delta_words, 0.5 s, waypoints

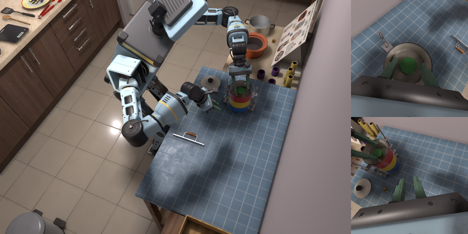R 107 1171 859, 60 79 11, 18 0 -98, 22. L 250 1223 1017, 5 80 -59, -100 0 -9, 59. Base. Camera 1376, -7 82 57, 100 9 0

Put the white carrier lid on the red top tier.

R right 0 L left 18 up 84 away 40 tipaway 1 cw 5 tipright 1 B500500500
